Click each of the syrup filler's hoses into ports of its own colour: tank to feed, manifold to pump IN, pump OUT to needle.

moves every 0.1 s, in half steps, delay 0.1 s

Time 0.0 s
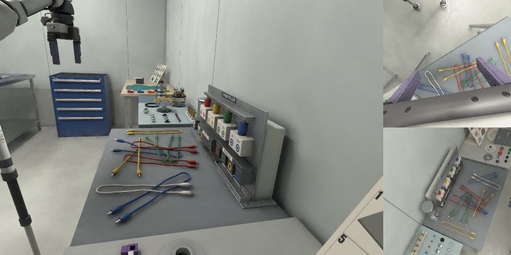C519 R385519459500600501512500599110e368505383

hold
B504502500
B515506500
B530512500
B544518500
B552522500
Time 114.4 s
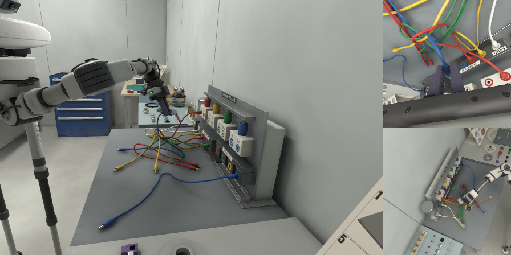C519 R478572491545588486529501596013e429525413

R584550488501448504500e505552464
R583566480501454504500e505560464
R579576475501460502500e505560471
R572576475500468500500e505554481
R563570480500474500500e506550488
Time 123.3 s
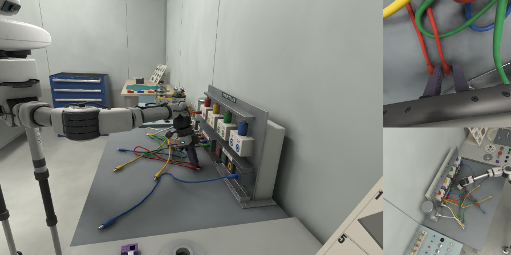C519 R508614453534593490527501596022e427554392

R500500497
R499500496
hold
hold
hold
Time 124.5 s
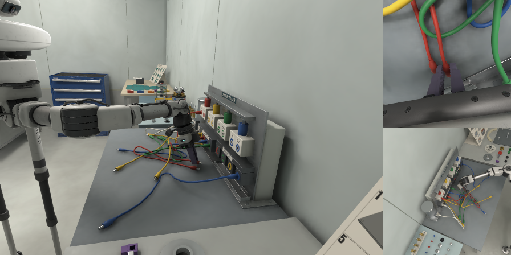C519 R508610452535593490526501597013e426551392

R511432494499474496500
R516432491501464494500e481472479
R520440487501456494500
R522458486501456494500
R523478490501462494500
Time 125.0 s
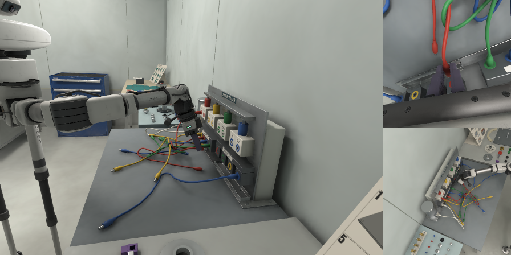C519 R512594450540592501497500600013e423546388

R522498493501470494500
R519510495500480497500
R516518498500490500500
R511520501500496500500
R507516502
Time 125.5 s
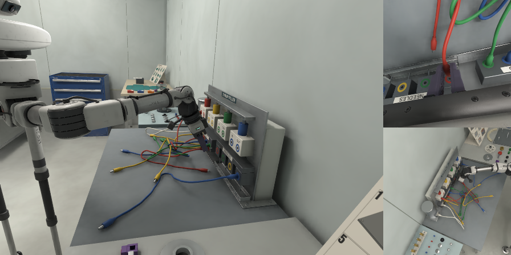C519 R517595448542590509478500598013e422549386

R504510502
hold
hold
R500500500
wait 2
R504498499
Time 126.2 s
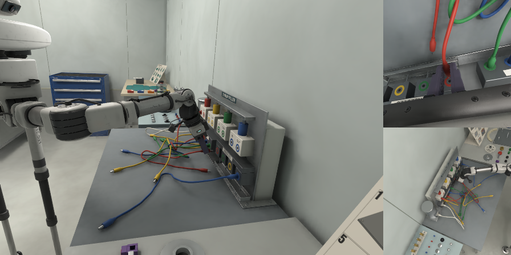C519 R518597448542590510478500597013e423551387

R506496498e505492506
R508496497500498503500e501492504
R509496496
R509498496
R510498500
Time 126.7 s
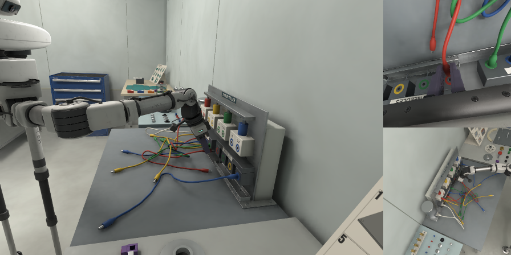C519 R519596448541591510477500597013e423550388

R510500503
R511500504
R510502503
R511502501
R511502501
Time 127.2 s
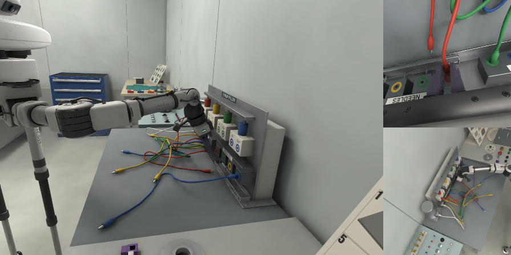C519 R522596448541591510477500597013e425550390

R511502501500500497500
R511502501
R515500503
R518500504500500497500
R518500504
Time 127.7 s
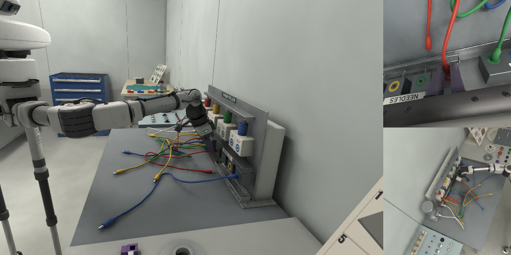C519 R524596449541591510477500597013e426551392

R521500504501500494500
R524500505502500493500
R526500505503500490500
R530500507
R533500507501500489500
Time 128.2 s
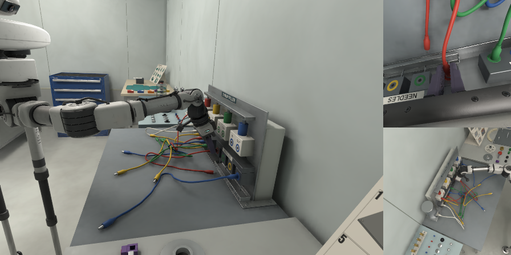C519 R525597449541591510477500597013e427551393

R533498507501500489500
R503504500500500500500
hold
hold
hold
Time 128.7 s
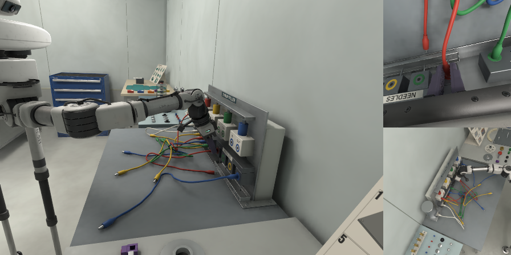C519 R526597449541591509477500597013e427551393

hold
hold
R500504500500500503500
R497502500498500507500
hold
R496502501499500506500
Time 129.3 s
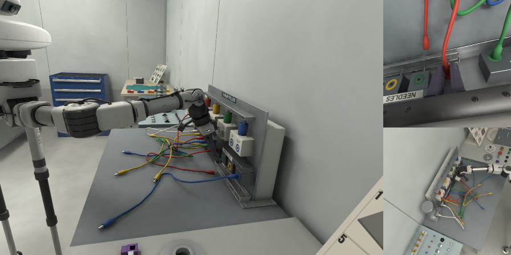C519 R526597449539592509477501597013e427551394

hold
hold
R500500500500500500500
hold
hold
hold
R500500500500500500512
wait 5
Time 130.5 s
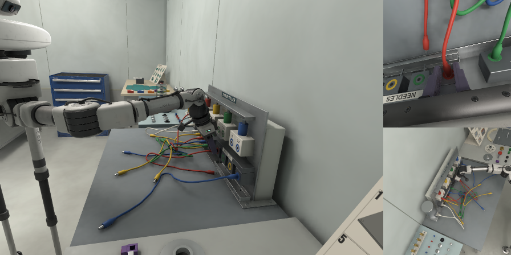C519 R526597449539592509477500597025e428551394

R497498500
R494496499500500503500
R492492496
R491484494501502502500
R487478490502506499500
R485480484499514496500
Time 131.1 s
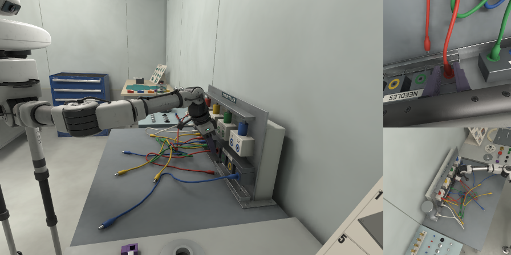C519 R524595448538592509478500597025e427551394

R485490477500522493500
R488506471500528490500
R494520469501530489500
R500534470501530489500e488506481
R505542474500528490500e494510489
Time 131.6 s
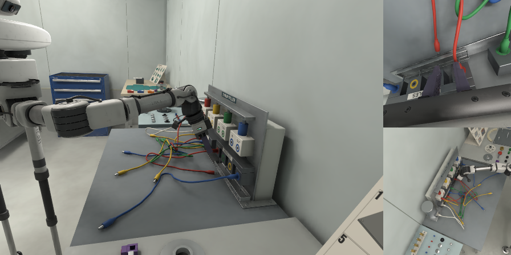C519 R521594442545589501497500600025e423550387

R511552474497522492500e499518496
R515564473496516498500e503522500
R518568474494512502500
R518570474
R518570474
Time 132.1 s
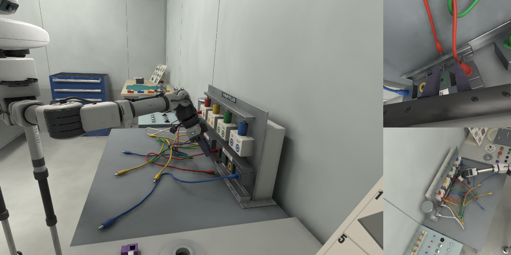C519 R520595442553585498511496599026e421551385

hold
R509512498500500503500
hold
R509514498496502501500
hold
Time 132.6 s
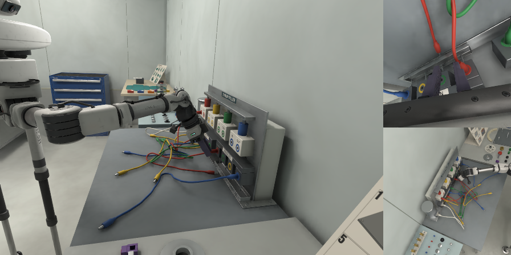C519 R521595442553585502510492599025e420552383

hold
R506514495
R506512495
R505510496
R503508498
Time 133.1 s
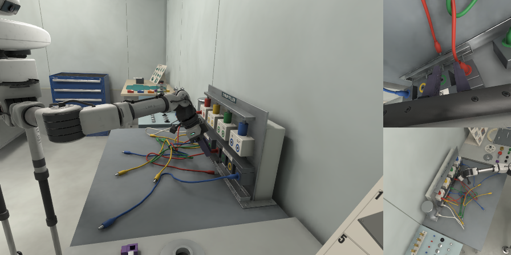C519 R521595442553585500511493599025e421551384

hold
R502506496
R500504497
hold
R502504499
R501504494497500500500
R501506489496500498500e499494498
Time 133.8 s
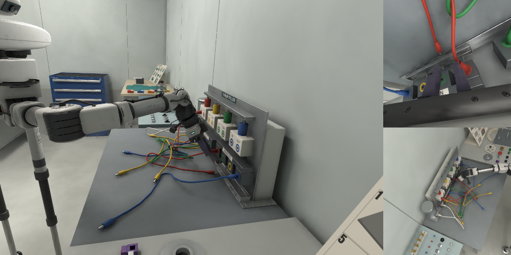C519 R520595442553585499511494599025e421551384

R503506480495502496500e495494494
R505508474492504493500e494498492
R507518472492504493500e494502492
R509524488494502492500
R510530497494502492500
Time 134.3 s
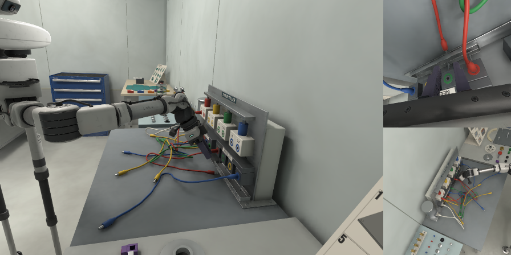C519 R521596437557582495513497599025e419551382

R512536503494502492500
R511530504
R508520504498502497500
R503508500
hold
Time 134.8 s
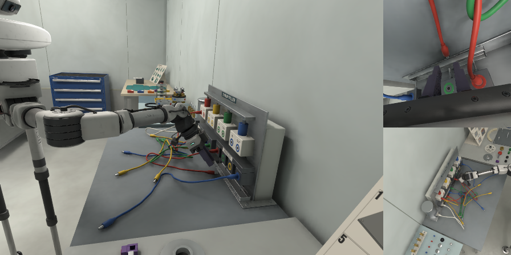C519 R523603438561579491514501599025e420554383

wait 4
R501502502
hold
hold
hold
R498506501
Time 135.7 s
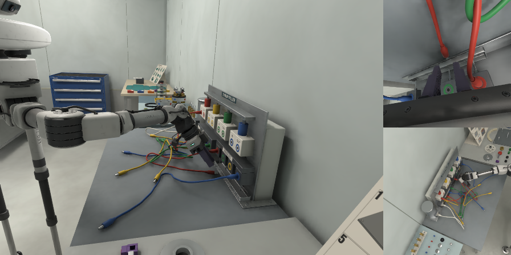C519 R524604438561578490515501599025e421555383

R496514501500500503500
R496526501e500506500
R496534501e499508498
R498532501501498502500
R498526501
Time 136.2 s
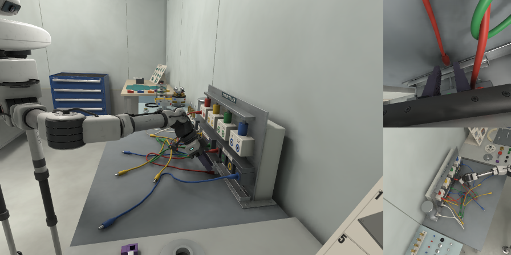C519 R523610438560579490514501599025e421556383

R500520500
R500514500
hold
hold
R500500500500500500475
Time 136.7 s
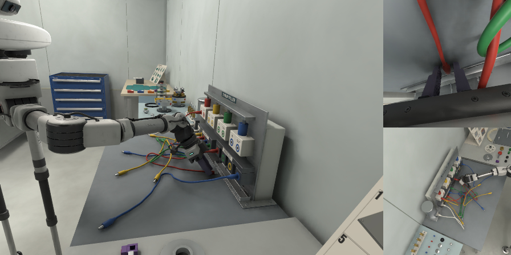C519 R523613438560580491514501599025e421559383

hold
hold
hold
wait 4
R497494500
R494486499
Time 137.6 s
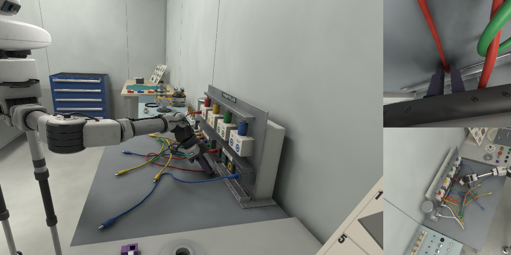C519 R523613438560580491514501599013e421559383

R488472501
R483460501
R477442503e491466492
R470426507e488454491
R467418523500498500500e489448496
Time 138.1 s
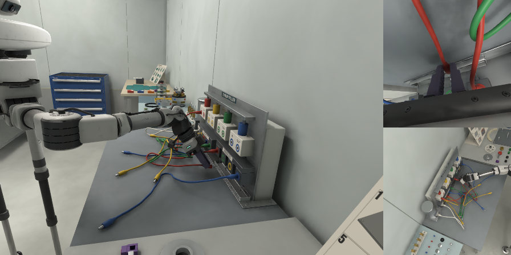C519 R519605439560580491514500599013e419554381

R465418540500494500500
R467424563498490501500
R472430582498486501500
R475436602500482500500e524466542
R478442615502480499500e530468553
